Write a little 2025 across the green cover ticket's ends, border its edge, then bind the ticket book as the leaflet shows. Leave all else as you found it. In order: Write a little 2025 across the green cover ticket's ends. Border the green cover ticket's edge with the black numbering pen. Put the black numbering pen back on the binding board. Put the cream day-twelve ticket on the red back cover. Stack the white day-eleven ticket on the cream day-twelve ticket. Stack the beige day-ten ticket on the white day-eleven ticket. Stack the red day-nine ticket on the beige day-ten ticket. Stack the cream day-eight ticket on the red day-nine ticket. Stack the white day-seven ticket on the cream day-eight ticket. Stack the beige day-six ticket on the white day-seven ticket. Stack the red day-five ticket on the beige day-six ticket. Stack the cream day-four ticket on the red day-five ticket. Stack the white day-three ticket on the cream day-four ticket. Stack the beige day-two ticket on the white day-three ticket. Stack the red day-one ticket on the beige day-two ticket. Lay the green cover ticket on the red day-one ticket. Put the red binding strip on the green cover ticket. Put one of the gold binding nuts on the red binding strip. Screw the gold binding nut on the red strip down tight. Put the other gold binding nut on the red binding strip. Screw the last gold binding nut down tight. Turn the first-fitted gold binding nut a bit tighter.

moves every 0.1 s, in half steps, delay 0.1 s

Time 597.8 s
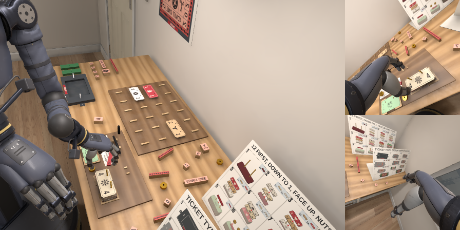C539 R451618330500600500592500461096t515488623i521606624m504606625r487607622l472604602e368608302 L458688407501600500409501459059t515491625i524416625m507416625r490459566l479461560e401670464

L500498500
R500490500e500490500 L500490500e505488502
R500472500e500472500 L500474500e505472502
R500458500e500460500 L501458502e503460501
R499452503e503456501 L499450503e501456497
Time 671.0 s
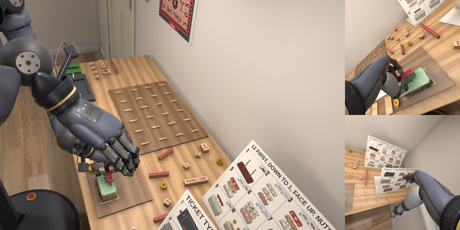C539 R478603342500600500598500482096t515488623i521606624m504606625r487607622l472604602e403593297 L463700405501600499409500458004t518468607i519441608m506456565r490458557l478459552e398655465

L501512502495504498500
L499510503
L499510503
L500510500
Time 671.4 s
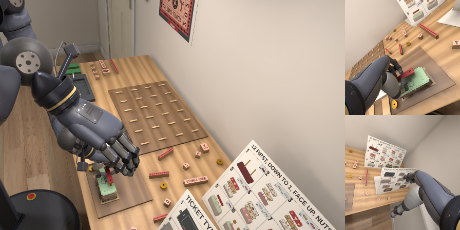C539 R478603342500600500598500482096t515488623i521606624m504606625r487607622l472604602e403593297 L463702405502600497408500460004t518468607i519441608m506456565r490458557l478459552e397656466

hold
L500502500
hold
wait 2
L500510500
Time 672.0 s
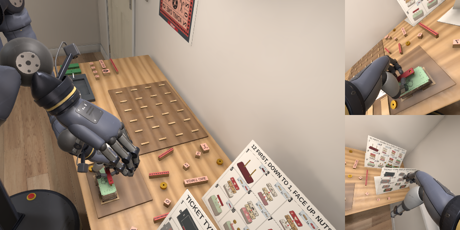C539 R478603342500600500598500482096t515488623i521606624m504606625r487607622l472604602e403593297 L463703405502600497408500460004t518468607i519441608m506456565r490458557l478459552e397656466

L500520500
L500520500t499498498i500505497
L500516500
hold
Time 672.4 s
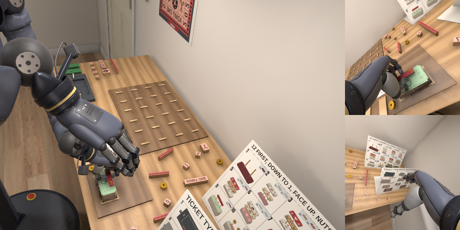C539 R478603342500600500598500482096t515488623i521606624m504606625r487607622l472604602e403593297 L463707405502600497408500460004t518468607i518441608m506456565r490458557l478459552e396656466

hold
hold
L500500500t500499499i501503498
Lt501500500i500501500
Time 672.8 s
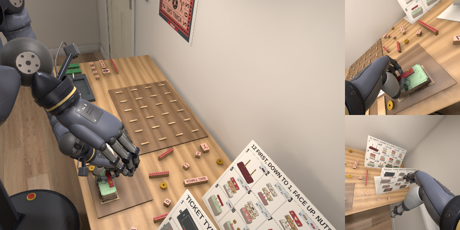C539 R478603342500600500598500482096t515488623i521606624m504606625r487607622l472604602e403593297 L463707405502600497408500460004t518467606i518441608m506456565r490458557l478459552e396656466

Lt500502500i500498500
Lt500504501i500497500
Lt499505501i499496500
Lt499504500i499494500m500500502r500500502l500500502
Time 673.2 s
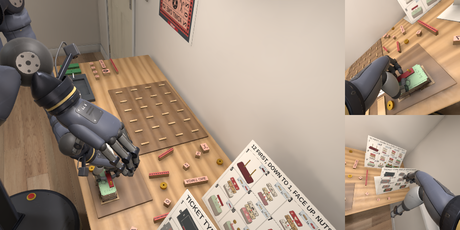C539 R478603342500600500598500482096t515488623i521606624m504606625r487607622l472604602e403593297 L463707405502600497408500460009t518471607i518438608m506456565r490458557l478459552e396656466

Lm500501505l501502503
Lm500501507r500502506l501503503
Lm500500506r500502505l500501503
Lm500500504r500501504l500500502
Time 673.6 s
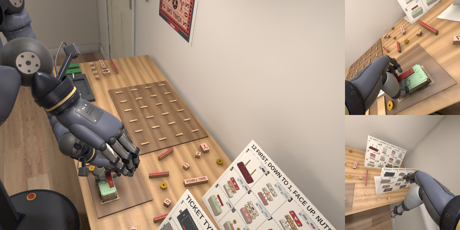C539 R478603342500600500598500482096t515488623i521606624m504606625r487607622l472604602e403593297 L463707405502600497408500460013t517473607i517433608m506457571r490459562l479461555e396656466

Lr500500502l500500502
Lm500500502r500500502
Lr500500502l500500502
Ll501500502
Lr500500501
L498488501l501500501
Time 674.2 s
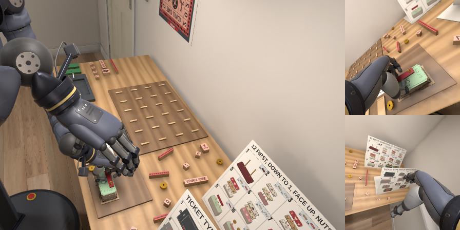C539 R478603342500600500598500482096t515488623i521606624m504606625r487607622l472604602e403593297 L463707405502600497408500460013t517473607i517433608m506457574r490459566l479461559e396656466

L498468501l500500501
L500448500e510498503
L500432500e515496501
L500432500t500499500e514496497
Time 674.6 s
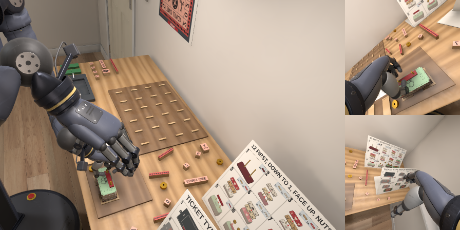C539 R478603342500600500598500482096t515488623i521606624m504606625r487607622l472604602e403593297 L463697405502600497408500460014t517473607i517433608m506457574r490460566l479461560e398656466

L500442500e511496496
L500462500
L500484500
L500496500
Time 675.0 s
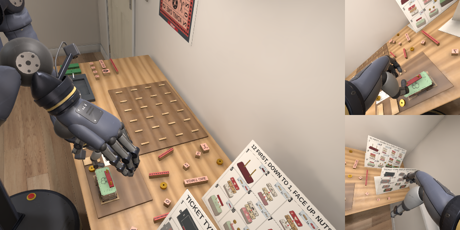C539 R478603342500600500598500482096t515488623i521606624m504606625r487607622l472604602e403593297 L463688405502600497408500460013t517472607i517433608m506457574r490460566l479461560e399655466

hold
hold
Lt500501501i500499502m500500501
Lt501507509i499492510m499499510
Lt500519516i501478516m498486534
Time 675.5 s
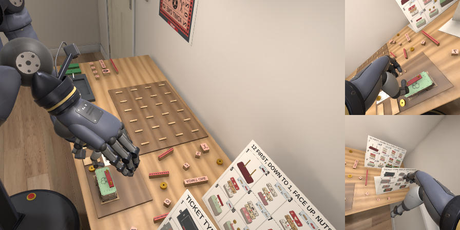C539 R478603342500600500598500482096t515488623i521606624m504606625r487607622l472604602e403593297 L463688405502600497408500460015t518474609i517431612m506457577r490460566l479461560e400655466

Lt499531516i502467513m499463547
Lt500530509i506472506m499443539
Lt499522501i506485500m502455518
Lt498510498i505495499m502473502
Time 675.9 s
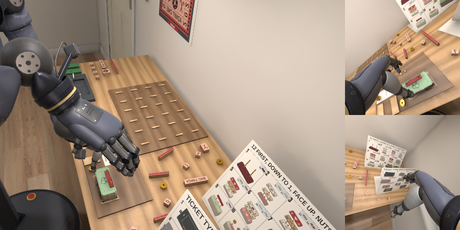C539 R478603342500600500598500482096t515488623i521606624m504606625r487607622l472604602e403593297 L463688405502600497408500460092t517508624i521396625m505406626r490460566l479461560e399655466

L500500500m501488499
hold
Li500499500m500496500
L490500508501504502500t500493501i500512501m500511500
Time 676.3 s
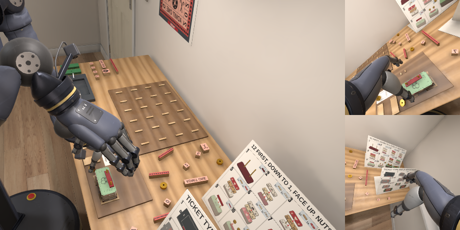C539 R478603342500600500598500482096t515488623i521606624m504606625r487607622l472604602e403593297 L463688405502600497408500460096t515512623i524394624m506394625r490460566l479461560e399655466

L474500522501512502500t500489501i500516501
L454500538502520499500t500487501m500512500
L439500554502528499500t500488500i500511500m500512500
L432510558503532501500t500488500i500512500m500512500
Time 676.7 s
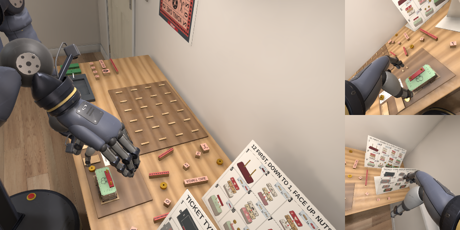C539 R478603342500600500598500482096t515488623i521606624m504606625r487607622l472604602e403593297 L454688413501600498404500474073t515498625i524411625m506409625r490460566l479461560e394657478

L435526555503532501500t500488500i500512500m500512500e465492599
L451544541503524501500t500488500i500512500m500512500
L474560522503512501500t500489500i500505500m500511500
L489564506501504502500t500491500i500505500m500505500
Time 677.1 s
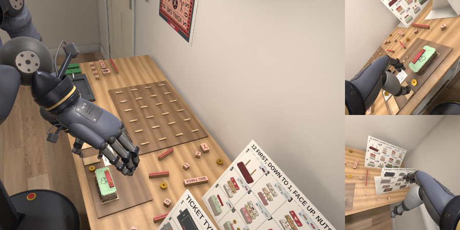C539 R478603342500600500598500482096t515488623i521606624m504606625r487607622l472604602e403593297 L443697422500600500400500491044t515484625i524426625m506424625r490460566l479461560e387655494

L498560501t500497500m500503500
L500542500t500501500i500501500
L500518500t500497499i500503499m500504499r500500499l500500499
Lt500498500i500501500m500501500r500501500l501500500
